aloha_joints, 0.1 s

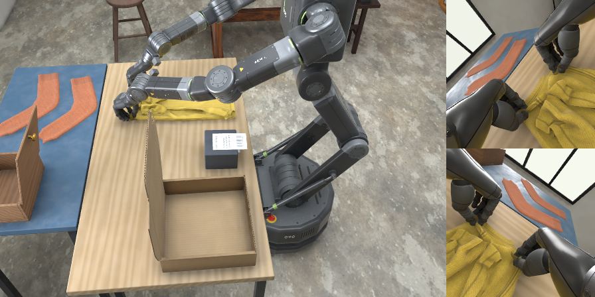R joints 53 16 -62 59 35 -48 40, 625 -77 17, -1 15 -99, 100 9 1, 0, tips 16 39 124, 21 51 126, 2 48 125, -12 47 121, -28 49 109. L joints 61 7 -68 35 70 -40 -8, 646 52 16, -5 -9 -99, -87 50 0, 0, tips 16 -36 124, 21 -48 125, 3 -47 124, -13 -47 121, -27 -49 109. Torso joints 360. Base. Camera 376 1269 1088, -5 -69 -73, -100 7 0
[1.071, 0.127, -1.179, 0.612, 1.220, -0.697, -0.140, 0.00, 0.016, -0.036, 0.124, 0.021, -0.048, 0.125, 0.003, -0.047, 0.124, -0.013, -0.047, 0.121, -0.027, -0.049, 0.109, 0.918, 0.271, -1.076, 1.024, 0.607, -0.842, 0.706, 0.00, 0.016, 0.039, 0.124, 0.021, 0.051, 0.126, 0.002, 0.048, 0.125, -0.012, 0.047, 0.121, -0.028, 0.049, 0.109, 0.360, 0.000, 0.000, 0.000]

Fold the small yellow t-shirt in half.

[1.067, 0.126, -1.179, 0.610, 1.220, -0.694, -0.141, 0.00, 0.020, -0.072, 0.104, 0.018, -0.027, 0.113, 0.005, -0.040, 0.120, -0.013, -0.047, 0.121, -0.027, -0.049, 0.109, 0.915, 0.272, -1.077, 1.019, 0.608, -0.842, 0.705, 0.00, 0.020, 0.077, 0.103, 0.019, 0.027, 0.114, 0.005, 0.039, 0.120, -0.012, 0.047, 0.121, -0.028, 0.049, 0.109, 0.360, 0.000, 0.000, 0.000]
